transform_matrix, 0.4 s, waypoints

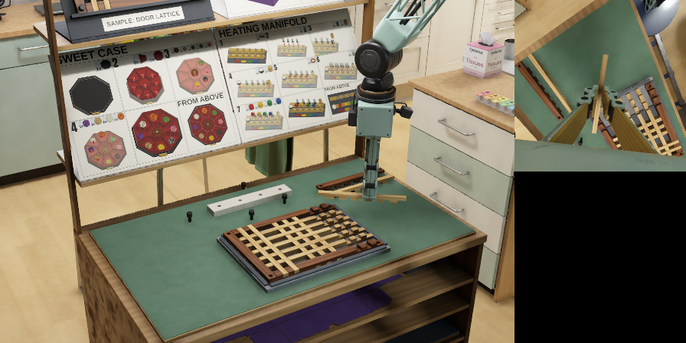R 637 288 94, 0 -1 -100, -79 61 -1, 11. Base. Camera -620 1306 950, 78 -43 -45, -49 -87 0
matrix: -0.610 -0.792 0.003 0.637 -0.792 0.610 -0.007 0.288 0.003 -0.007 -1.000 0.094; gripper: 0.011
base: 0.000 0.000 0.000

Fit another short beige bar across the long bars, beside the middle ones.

matrix: -0.888 -0.460 -0.002 0.613 -0.460 0.888 0.000 0.350 0.001 0.001 -1.000 0.094; gripper: 0.000
